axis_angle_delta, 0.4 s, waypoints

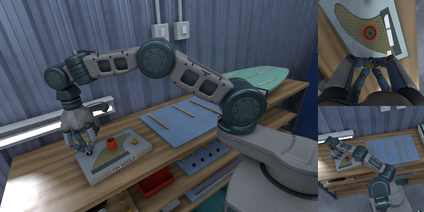R 597 356 74, 1 0 -100, -29 96 0, 14, tips 0 -16 156, 16 0 157, 0 17 156, -16 0 157. Base. Camera 27 457 445, 70 -56 -43, -66 -75 -10

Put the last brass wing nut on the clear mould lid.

position: 0.0 0.0 -0.9; rotation: 0.63 -0.71 -0.33 0.1; gripper: 0.0; thumb: 0.0 0.5 -0.2; index: -1.0 0.0 -0.5; middle: 0.0 -0.8 -0.4; ring: 1.0 0.0 -0.5
base: 0.0 0.0 0.0
